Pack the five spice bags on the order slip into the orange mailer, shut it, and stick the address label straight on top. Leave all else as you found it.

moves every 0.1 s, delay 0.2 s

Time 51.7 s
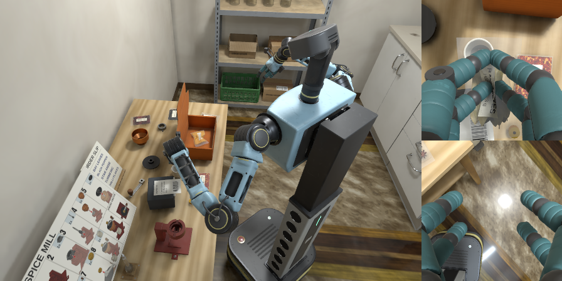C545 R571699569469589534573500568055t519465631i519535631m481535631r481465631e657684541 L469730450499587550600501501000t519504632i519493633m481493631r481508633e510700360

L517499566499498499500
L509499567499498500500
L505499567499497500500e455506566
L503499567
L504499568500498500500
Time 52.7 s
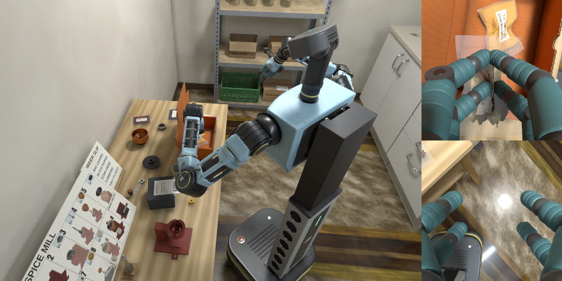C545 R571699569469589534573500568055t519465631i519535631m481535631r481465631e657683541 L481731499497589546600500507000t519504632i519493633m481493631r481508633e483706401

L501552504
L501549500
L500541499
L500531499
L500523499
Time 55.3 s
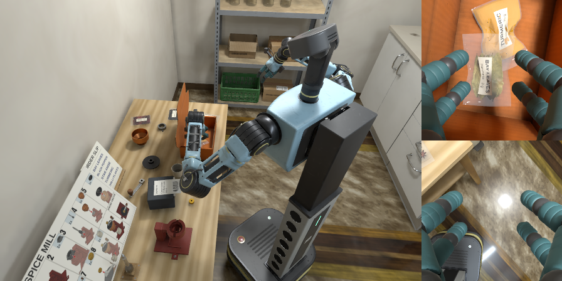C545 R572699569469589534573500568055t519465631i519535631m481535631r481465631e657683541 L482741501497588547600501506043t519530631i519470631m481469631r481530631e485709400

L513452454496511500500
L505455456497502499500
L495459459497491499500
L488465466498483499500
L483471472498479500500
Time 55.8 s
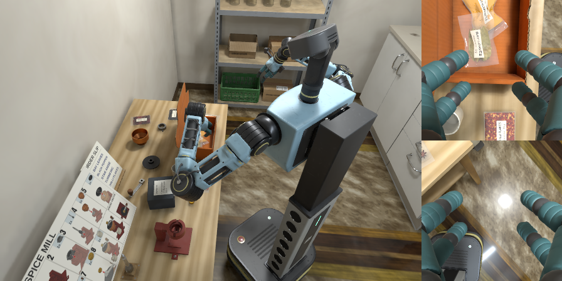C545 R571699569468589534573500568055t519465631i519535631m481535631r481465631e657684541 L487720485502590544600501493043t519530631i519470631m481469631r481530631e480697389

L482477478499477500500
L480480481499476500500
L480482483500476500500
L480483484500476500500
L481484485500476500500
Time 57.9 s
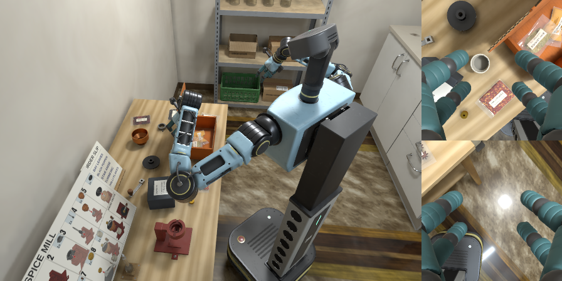C545 R569698569468589533572500570055t519465631i519535631m481535631r481465631e655684544 L467699463471591531573500568043t519530631i519470631m481469631r481530631e479682378

B521472555
B525469563
B527467570
B529465575
B531463578
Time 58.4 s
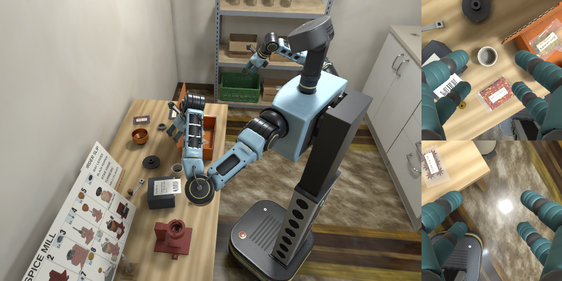C545 R548699580462589527558500582055t519465631i519535631m481535631r481465631e637684569 L467699456466591525560500580043t519530631i519470631m481469631r481530631e494682374

B532462579
B531462580
B531463578
B530464575
B528466571
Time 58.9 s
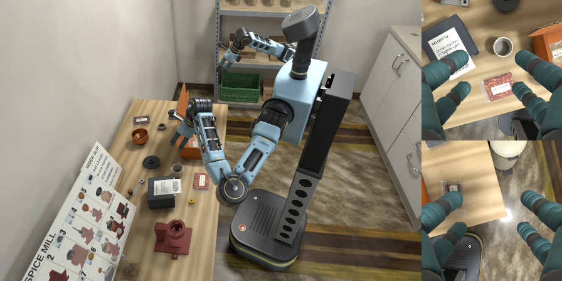C545 R512699587456589515532500595055t519465631i519535631m481536631r481465631e600684602 L469699445460591515534500594043t519530631i519470631m481469631r481530631e519682374

B525469565
B522472558
B518476549
B515481539
B511486529
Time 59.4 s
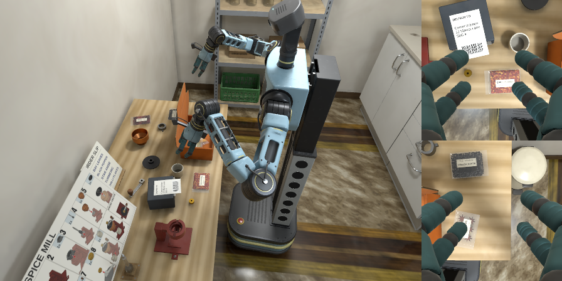C545 R479699584454589503507500600055t519465631i519535631m481535631r481465631e561684621 L474699436458591504509500600043t519530631i519470631m481469631r481530631e540682380

B507491518
B502496508
hold
hold
hold
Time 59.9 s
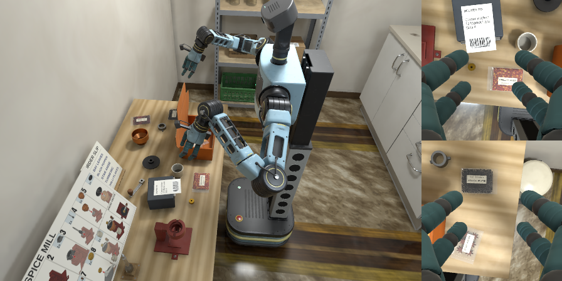C545 R467699581454589499497500600055t519465631i519535631m481536631r481465631e545684626 L476699433458591500500500600043t519530631i519470631m481469631r481530631e548682384

hold
hold
hold
hold
hold
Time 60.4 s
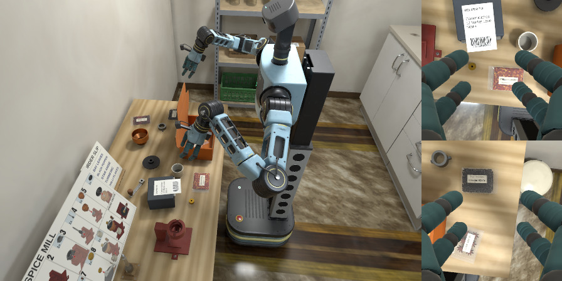C545 R468699580454589499497500600055t519465631i519535631m481536631r481465631e545684626 L477699433458591500500500600043t519530631i519470631m481469631r481530631e548682383

R499503500500496500500t500498500i500502500m500502500r500498500
R497508500500492500500
R494515500499487501500
R491519500499482501500
R490522501499479501500
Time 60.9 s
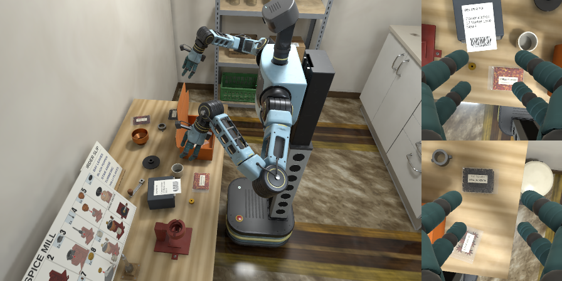C545 R467700580454589497494500600057t519463631i519536631m481536631r481464631e546684626 L477699433458591500500500600043t519530631i519470631m481469631r481530631e548682383

R489523501499477501500
R489524500499476502500
R488524500499476502500
R489524500499476501500
R489523500499476501500
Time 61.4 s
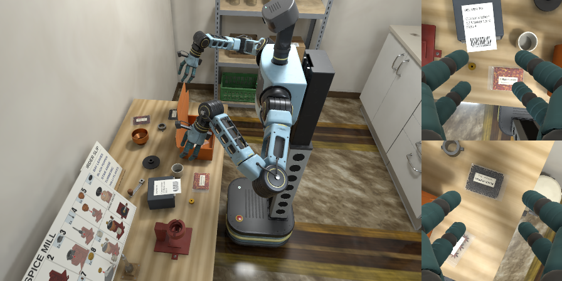C545 R463708580456588483466501594058t519463631i519537631m481537631r481463631e549685626 L477699433458591500500500600043t519530631i519470631m481469631r481530631e548682383

R489523500499476501500
R489523499499476502500
R489523499499476502500
R489523499499476502500
R488524500500476501500
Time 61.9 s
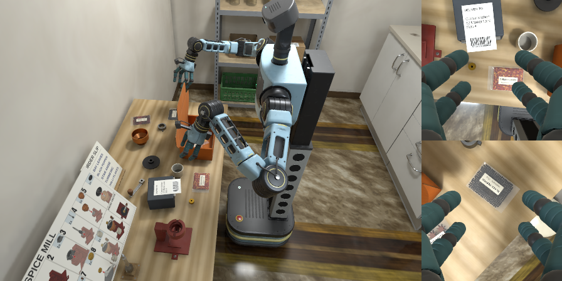C545 R458718579463587468436502577058t519463631i519537631m481537631r481463631e547689624 L477699433458591500500500600043t519530631i519470631m481469631r481530631e548682383

R488524500500476501500
R488524499500476501500
R488524499500476502500
R488524499499476502500
R489523499499477501500
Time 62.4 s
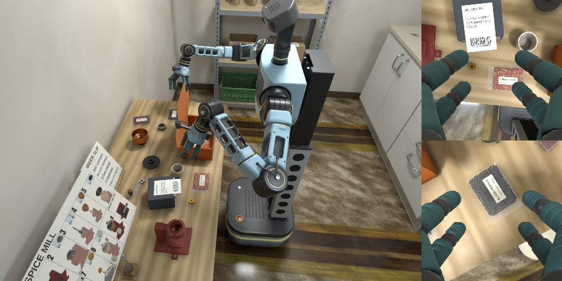C545 R453728579475587456414501551058t519463631i519537631m481537631r481463631e541693619 L477699433458591500500500600043t519530631i519470631m481469631r481530631e548682383

R491519499500481501500
R493514499500486501500
R497508500500492501500
hold
R501501500
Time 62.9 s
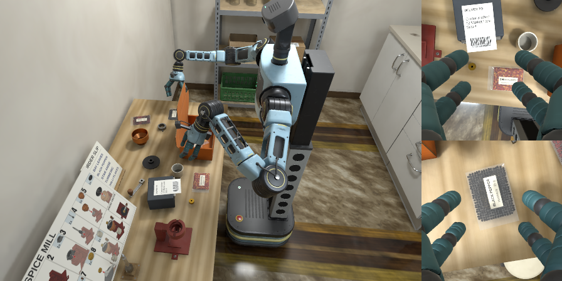C545 R449737579488586450403501524058t519463631i519537631m481537631r481463631e532695612 L477699433458591500500500600043t519530631i519470631m481469631r481530631e548682383

hold
hold
R500506496
R499514491
R498526483
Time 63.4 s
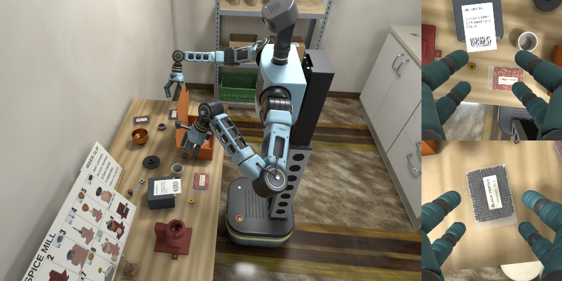C545 R448738578490586449402500520058t519463631i519537631m481537631r481463631e531695611 L477699433458591500500500600043t519530631i519470631m481469631r481530631e548682383

R497536477
R497542475
R497542476
R497535482
R499526488
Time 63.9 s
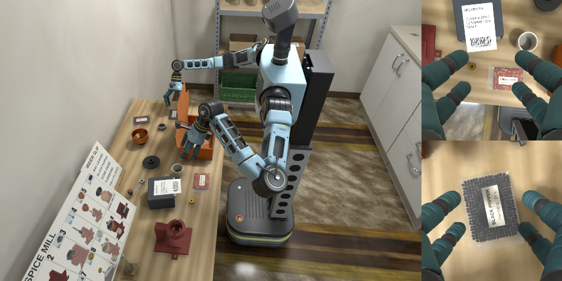C545 R447751571490585449402501520058t519463631i519537631m481537631r481463631e529699606 L477699433458591500500500600043t519530631i519470631m481469631r481530631e548682383

R500516493
hold
R501502499
hold
hold
